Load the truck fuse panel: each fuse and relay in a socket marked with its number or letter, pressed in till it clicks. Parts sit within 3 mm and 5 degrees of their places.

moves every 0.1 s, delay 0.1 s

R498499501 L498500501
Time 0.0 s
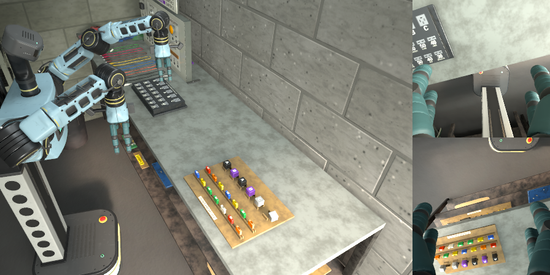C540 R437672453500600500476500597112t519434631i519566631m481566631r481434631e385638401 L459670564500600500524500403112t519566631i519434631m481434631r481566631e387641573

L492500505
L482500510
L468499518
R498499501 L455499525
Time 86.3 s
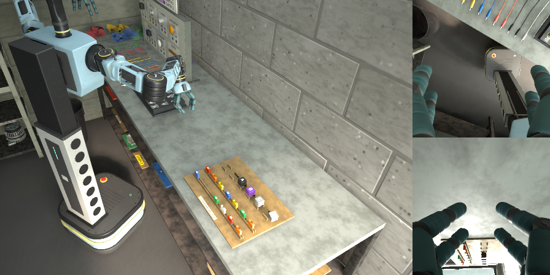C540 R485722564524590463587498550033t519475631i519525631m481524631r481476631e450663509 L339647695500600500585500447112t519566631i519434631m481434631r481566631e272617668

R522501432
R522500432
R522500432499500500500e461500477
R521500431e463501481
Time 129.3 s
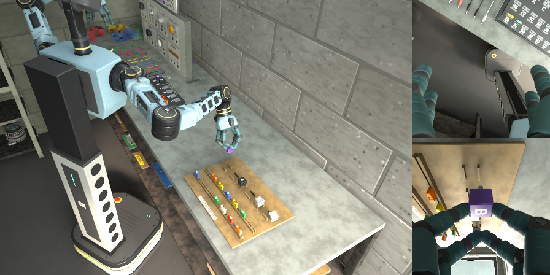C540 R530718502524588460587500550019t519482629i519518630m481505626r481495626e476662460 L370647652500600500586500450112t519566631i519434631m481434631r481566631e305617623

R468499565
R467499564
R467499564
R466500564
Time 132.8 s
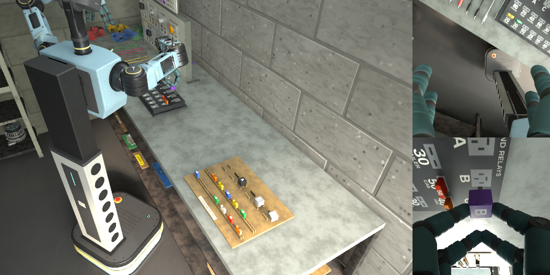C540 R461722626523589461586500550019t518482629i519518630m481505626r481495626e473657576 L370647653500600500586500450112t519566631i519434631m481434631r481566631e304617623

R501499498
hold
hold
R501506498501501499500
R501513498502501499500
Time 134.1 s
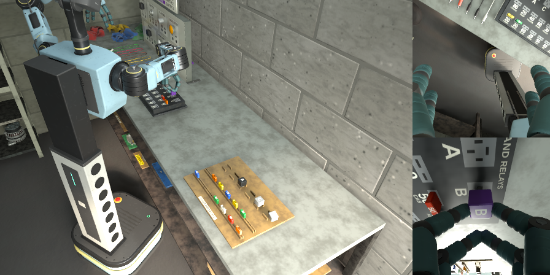C540 R462730626523590463587498549019t518482629i519518630m481505626r481495626e474661576 L370647653500600500586500450112t519566631i519434631m481434631r481566631e304617623

hold
hold
hold
R501507498500500500500
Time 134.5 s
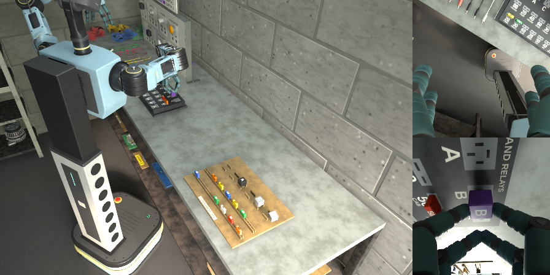C540 R461731626523590464587498549019t518482629i519517630m481505626r481495626e473661576 L370647653500600500586500450112t519566631i519434631m481434631r481566631e304617623

R502510498t501529485i499456466
R502513497i499456466e497504502
R502514497t501529486i499456467
R501513497t501530483i500457469
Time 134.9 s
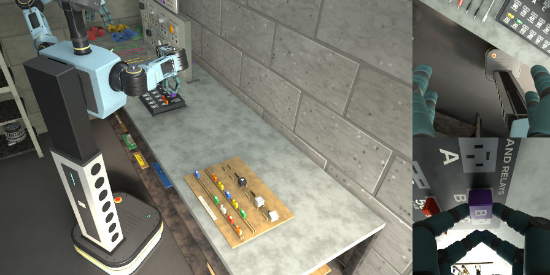C540 R462732626523590464587497549019t518482629i519517629m481505626r481495626e473662576 L370647652500600500586500450112t519566631i519434631m481434631r481566631e305617623

hold
R501508498
R502503499
R501500499
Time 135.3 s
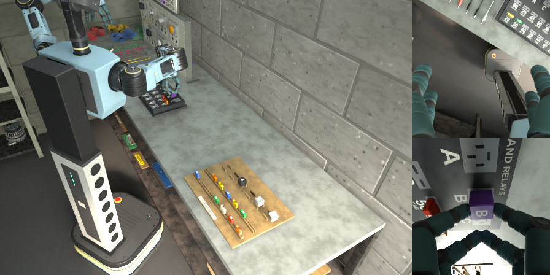C540 R461732626523591465587497549019t518483628i519518629m481505626r481495626e473662576 L370647652500600500586500450112t519566631i519434631m481434631r481566631e305617623

R501498499
R501497499
hold
hold
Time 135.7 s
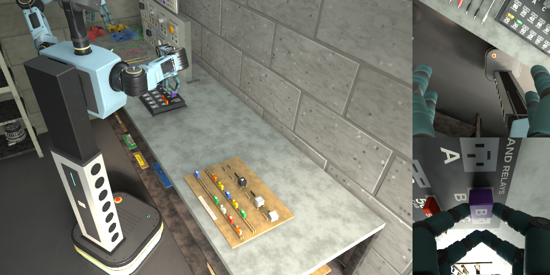C540 R462732626523590464587498550019t519482629i519518629m481505626r481495626e473661576 L370647653500600500586500450112t519566631i519434631m481434631r481566631e305617623

Rt500523490i500465480m500476483r500524483
Rt500508497i500487495m500491495r500509495
Rt500499500i500501500m500501500r500499500
Rt500497500i500503500m500503500r500497500
R500499499500501500500t500496500i500505500m500505500r500496500
Rt500492501i500508501m500515503r500485503
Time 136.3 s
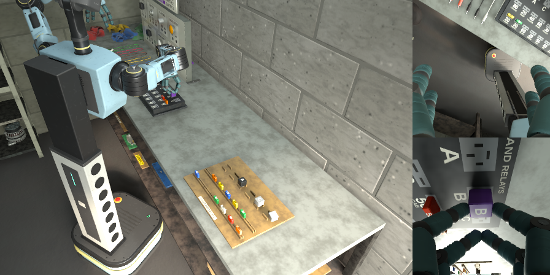C540 R462732626523590463587498549026t519479629i519521630m481508627r481492627e473661576 L370647653500600500586500450112t519566631i519434631m481434631r481566631e304617623

Rt500491502i500506501m500516504r500484504
Rt500496502m500514504r500485504
R500499498t500500501m500509502r500491502
R500493498r500495501
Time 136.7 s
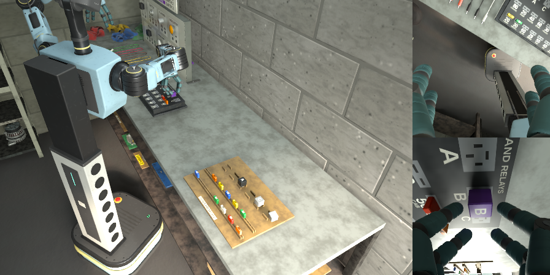C540 R462732626523590463587498549039t519471631i519527631m481523630r481477631e473661576 L370647653500600500586500450112t519566631i519434631m481434631r481566631e304617623

R501486497m500503500r500497500
R506478490
R512474481
R521476466r500499500
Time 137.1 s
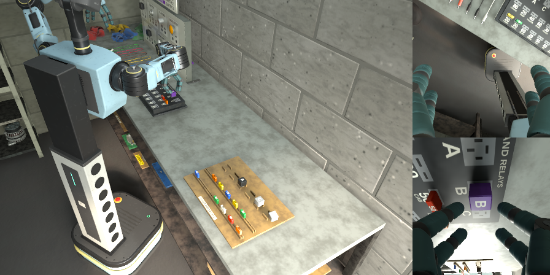C540 R462727625523590463587498549038t519472631i519527631m481527631r481473631e477658574 L370647653500600500586500450112t519566631i519434631m481434631r481566631e304617623

R528483453e542482463
R533490443
R536495438
R536498436
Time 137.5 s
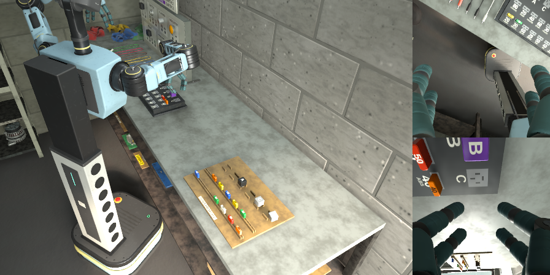C540 R472721610523590464587497549038t519473631i519527631m481527631r481473631e492653560 L370647653500600500586500450112t519566631i519434631m481434631r481566631e304618623

R536500436
R536500436
R536501436e524498436
R535500435e518499435
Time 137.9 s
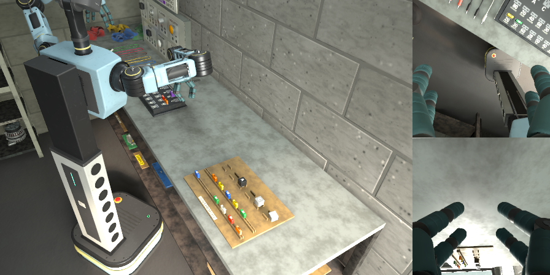C540 R484721589523590464587497549038t519473631i519527631m481527631r481473631e503652539 L370647653500600500586500450112t519566631i519434631m481434631r481566631e304617623

R535500435e512500433
R534501435498500499500
R534501435
R534500435
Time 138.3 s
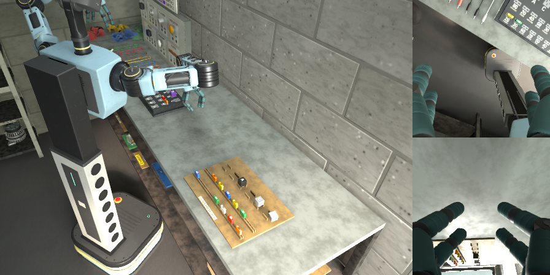C540 R496721568523590464587497549038t519473631i519527631m481527631r481473631e507653515 L370647653500600500586500450112t519566631i519434631m481434631r481566631e305618623

R534500435
R533500435
R533501435
R533501435
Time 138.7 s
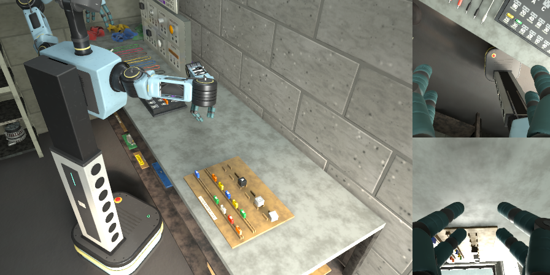C540 R508721547523590464587497549038t519473631i519527631m481527631r481473631e501659489 L370647652500600500586500450112t519566631i519434631m481434631r481566631e305618623

R533501435
R532500434
R532500433e457514454
R532500433e457511460
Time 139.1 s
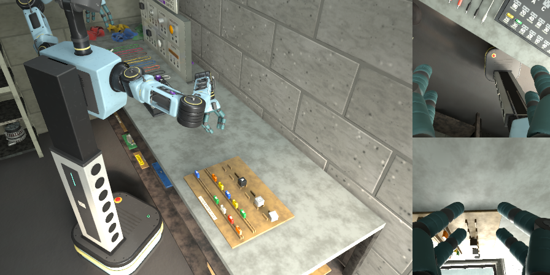C540 R519722526523590463587498549038t519473631i519527631m481527631r481473631e488664470 L370647652500600500586500450112t519566631i519434631m481434631r481566631e305618623

R531500433e459508467
R531500434498499499500e463505473
R531500433e467501478
R531500433e470502482
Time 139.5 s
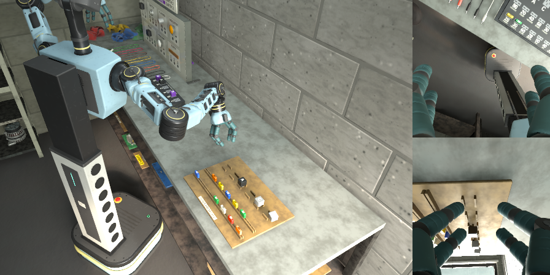C540 R530722505523590463587498549038t519473631i519527631m481527631r481473631e475666460 L370647652500600500586500450112t519566631i519434631m481434631r481566631e305617623

R531500432
R530500432
R530500432
R530500432e490498495
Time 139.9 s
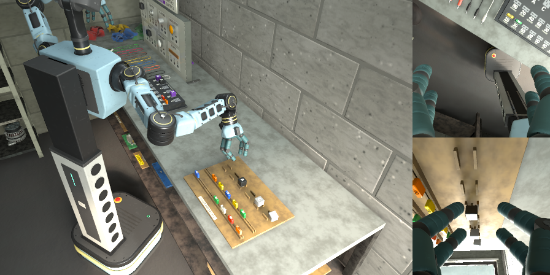C540 R541722483523590463587498550038t519473631i519527631m481527631r481473631e468666456 L370647652500600500586500450112t519566631i519434631m481434631r481566631e305617623

R529499433e494499497
R529500433e500501500
R528501434e504501502
R526504439e508501504
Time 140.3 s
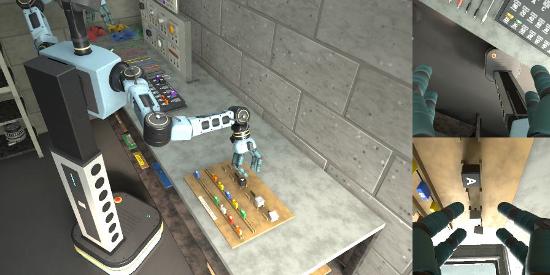C540 R551723461523590463587498549038t519473631i519527631m481527631r481473631e467666456 L370647652500600500586500450112t519566631i519434631m481434631r481566631e305617623

R522507446e509502505
R517512456
R513516467
R508517479
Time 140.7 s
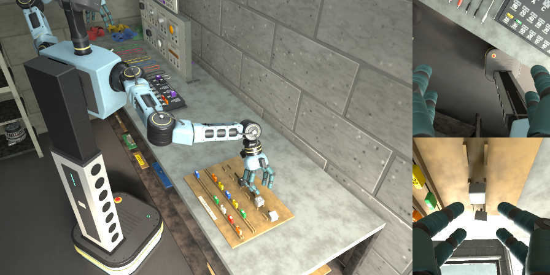C540 R559726444524590463587498550038t519473631i519527631m481527631r481473631e471667458 L371647652500600500586500450112t519566631i519434631m481434631r481566631e305617623

R504514489
R501509495
hold
hold
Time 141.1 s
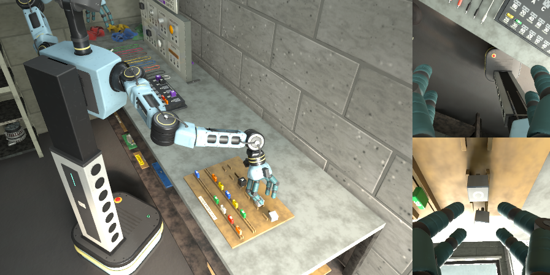C540 R561731440524589462587498550038t519473631i519527631m481527631r481473631e472668459 L371647652500600500586500450112t519566631i519434631m481434631r481566631e305617623

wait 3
R498499500
R497499501
hold
hold
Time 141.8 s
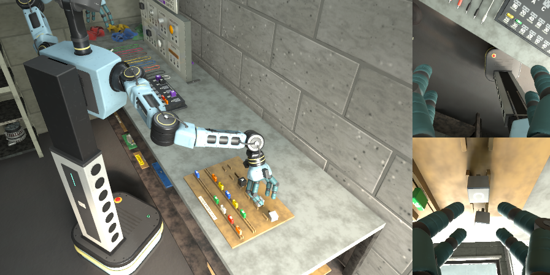C540 R560731440524589462587498550038t519473631i519527631m481527631r481473631e472668458 L371647652500600500586500450112t519566631i519434631m481434631r481566631e305617623

hold
R498506501499500500500
R497512501498500500500
R497515501
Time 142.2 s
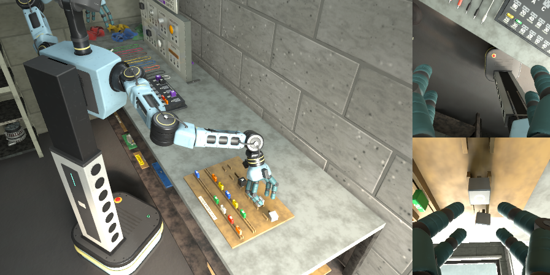C540 R560732441524589461587498550038t519473631i519527631m481527631r481473631e472668458 L371647652500600500586500450112t519566631i519434631m481434631r481566631e305617623

R498512501
R499507500
R499503500
hold
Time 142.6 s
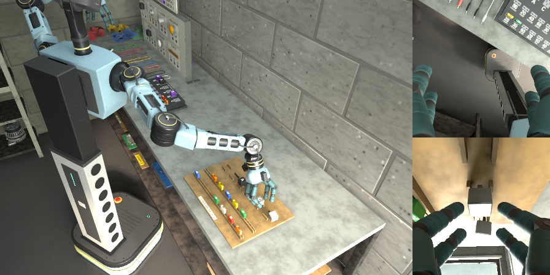C540 R560736441524589460587499550038t519473631i519527631m481527631r481473631e472669459 L371647652500600500586500450112t519566631i519434631m481434631r481566631e305617623

hold
hold
Rt500512500i500489500m500489500r500511500
Rt500509498i500488497m500488497r500512497
Rt500504500i500497500m500497500r500503500
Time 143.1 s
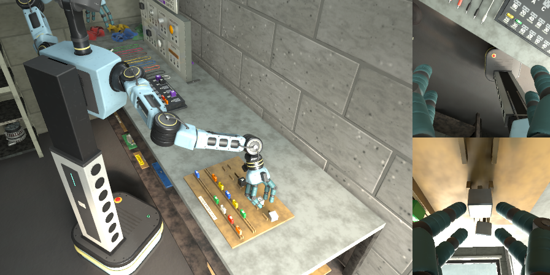C540 R560736441524589460587499550024t519480631i519520631m481520630r481480631e472669459 L371647652500600500586500450112t519566631i519434631m481434631r481566631e305617623

Rt499500500m500497501r500504501
Rt500499501
Rm500497501
Rt500512496i500484495m500485494r500515494
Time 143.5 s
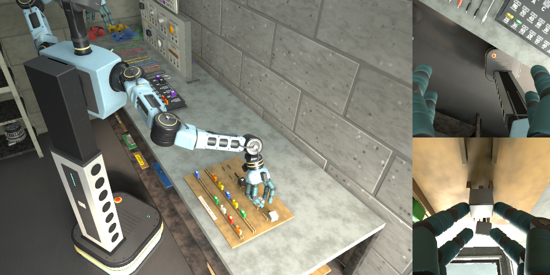C540 R560736441524589460587499550027t519479632i519522631m481518631r481483631e472669459 L371647652500600500586500450112t519566631i519434631m481434631r481566631e305617623

Rt500525489i500466483m500468482r500531482
Rt500504499i500496499m500496499r500505499
Rt500513495i500479491m500489495r500512495
Rt500522489i500465481m500477485r500524485
hold
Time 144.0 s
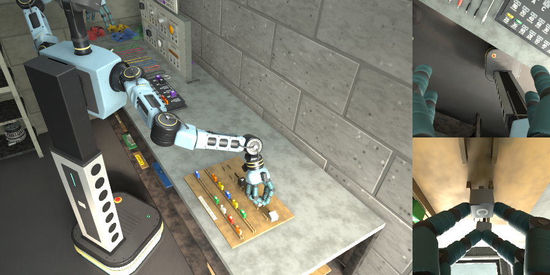C540 R560736441524589460587499550021t519482630i519520630m481506627r481495627e472669459 L371647652500600500586500450112t519566631i519434631m481434631r481566631e305617623

Rt500521491i500468484m500478487r500521487
Rt500519492i500470485m500480488r500519488
Rt500518493i500471486m500482489r500519489
Rt500517493i500472487m500483490r500518490
R498496500t500516494m500483491r500517491
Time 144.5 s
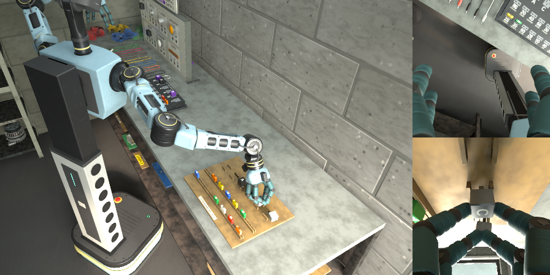C540 R560736441524589460587499550020t519483630i519520630m481506627r481495627e472669459 L371647652500600500586500450112t519566631i519434631m481434631r481566631e305617623

R498491500i500474488m500484491r500516491
R498484500t500515494i500474489m500485492r500515491
R499477500i500475489m500486492
R499474500t500514495i500476490m500486493r500514492
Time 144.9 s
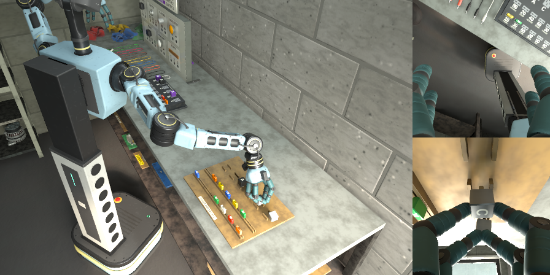C540 R560733441524589460587499550021t519483630i519519630m481506627r481495628e472667458 L371647652500600500586500450112t519566631i519434631m481434631r481566631e305617623

R499475499m500487493
R499481499r500513493
R499488500i500477490
Rr500512493
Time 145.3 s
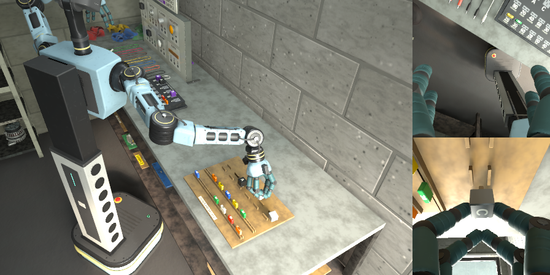C540 R560726441524589461587499550021t519483630i519519630m481506628r481495628e471665457 L371647652500600500586500450112t519566631i519434631m481434631r481566631e305617623

R499498500t500513496i500478491m500488494
hold
hold
R496492505t500521490i500467482m500477485r500522485e499503499
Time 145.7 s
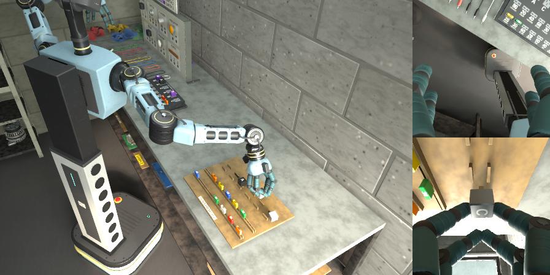C540 R560725441524589460587499550021t519482631i519519630m481506628r481495628e471665457 L371647652500600500586500450112t519566631i519434631m481434631r481566631e305617623

R493485512t500530483i500456469m500467473r500533473
R488481525t500531482i500455468m500466472r500533472
R482483537i500454467m500466472r500534471
R477488550
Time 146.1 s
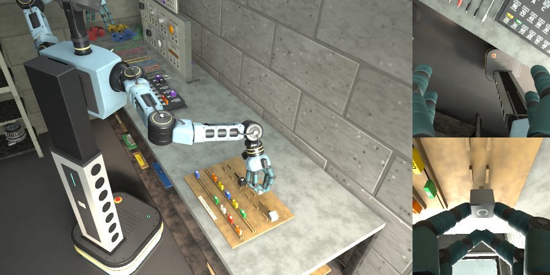C540 R558721446524589460587499550019t519484630i519519630m481505627r481496627e468665456 L371647652500600500586500450112t519566631i519434631m481434631r481566631e305617623

R473494558t500530483
R471497563e495502498
R469499565501500501500
R469500566
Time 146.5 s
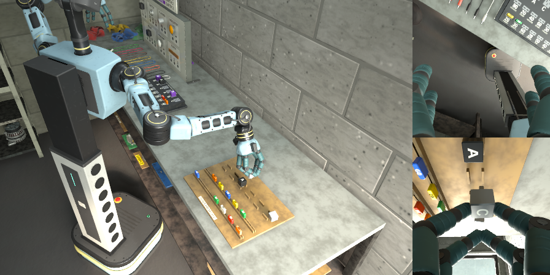C540 R549718465525588460587498550019t519484630i519519630m481505627r481496627e466665455 L370647652500600500586500450112t519566631i519434631m481434631r481566631e305617623

R468500566
R468500566e515501507
R468500565e519504510
R468500565
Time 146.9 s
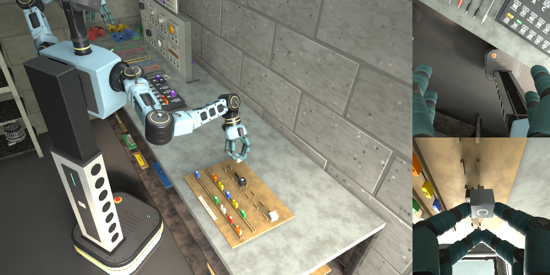C540 R539719487525588460587498550019t519484630i519519630m481505627r481496627e470665457 L370647652500600500586500450112t519566631i519434631m481434631r481566631e305617623

R467499565
R467499565e535492522
R466500565e539488527
R466500564e541490533
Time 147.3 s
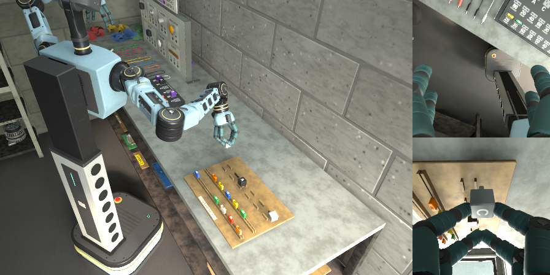C540 R528718509525588460587498550019t519484630i519519630m481505627r481496627e481663464 L371647652500600500586500450112t519566631i519434631m481434631r481566631e305617623

R465500564
R465500564
R465500564
R465500564
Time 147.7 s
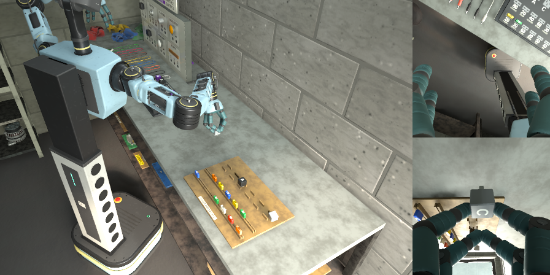C540 R517718530524588460587498550019t519484630i519519630m481505627r481496627e495660479 L370647652500600500586500450112t519566631i519434631m481434631r481566631e305617623

R464500564502500500500
R464500564e528486570 Le500500500
R464500563e521485573
R464499563
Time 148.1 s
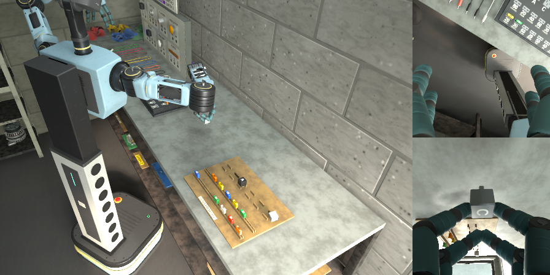C540 R505719552525589461586498550019t519484630i519519630m481505627r481496627e505656502 L370647653500600500586500450112t519566631i519434631m481434631r481566631e305617623

R463499563
R463500563
R462500563
R462500563t500530484i500454466
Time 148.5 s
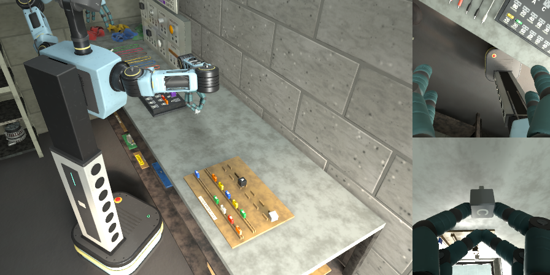C540 R493719573525589461587498550019t519484630i519519630m481505627r481496627e506653527 L370647653500600500586500450112t519566631i519434631m481434631r481566631e304617623

R461500563e481499570
R461500562e475498567
R462500560
R465501556
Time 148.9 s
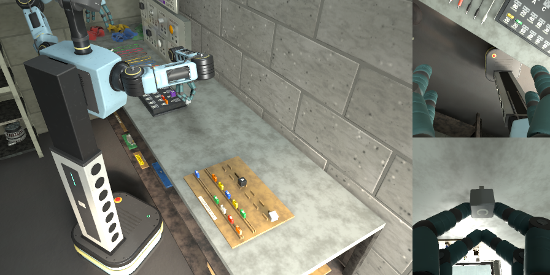C540 R481719593525589461587498550019t519484630i519519630m481505627r481496627e499653550 L370647653500600500586500450112t519566631i519434631m481434631r481566631e304617623

R468502550
R473503541
R479505533
R485506522502500500500
